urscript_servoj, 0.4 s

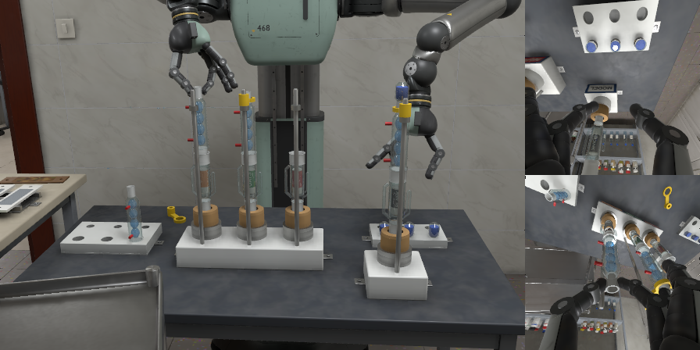R joints 121 48 -108 122 -69 6 50, 522 -171 408, 30 17 -94, -43 90 3, 12, tips 0 -16 144, 23 77 145, 0 13 146, -23 78 145. L joints 89 71 -108 122 -56 -23 37, 487 319 204, 35 -6 -93, 14 99 -1, 45, tips 0 35 145, 23 -103 129, 0 -28 147, -23 -100 132. Torso joints 794. Base. Camera 1784 99 611, -95 -10 -31, -9 100 -3
servoj([2.1148, 0.8450, -1.8785, 2.1331, -1.2082, 0.1078, 0.8700]) # right
rq_move(231) # right
set_thumb([0.000, -0.016, 0.144]) # right
set_index([0.023, 0.077, 0.145]) # right
set_middle([0.000, 0.013, 0.146]) # right
set_ring([-0.023, 0.078, 0.145]) # right
servoj([1.5562, 1.2423, -1.8883, 2.1380, -0.9849, -0.4051, 0.6449]) # left
rq_move(164) # left
set_thumb([0.000, 0.035, 0.145]) # left
set_index([0.023, -0.103, 0.129]) # left
set_middle([0.000, -0.028, 0.147]) # left
set_ring([-0.023, -0.100, 0.132]) # left
set_torso([0.794])
set_base([0.000, 0.000, 0.0000])

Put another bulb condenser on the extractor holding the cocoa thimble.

servoj([2.1089, 0.8448, -1.8805, 2.1327, -1.2050, 0.1011, 0.8684]) # right
rq_move(255) # right
set_thumb([0.000, 0.005, 0.134]) # right
set_middle([0.000, -0.019, 0.128]) # right
set_ring([-0.023, 0.079, 0.145]) # right
servoj([1.5445, 1.2532, -1.8930, 2.1341, -0.9658, -0.4059, 0.6159]) # left
rq_move(175) # left
set_thumb([0.000, 0.030, 0.145]) # left
set_index([0.023, -0.104, 0.129]) # left
set_middle([0.000, -0.027, 0.147]) # left
set_ring([-0.023, -0.103, 0.129]) # left
set_base([0.000, 0.000, -0.0001])
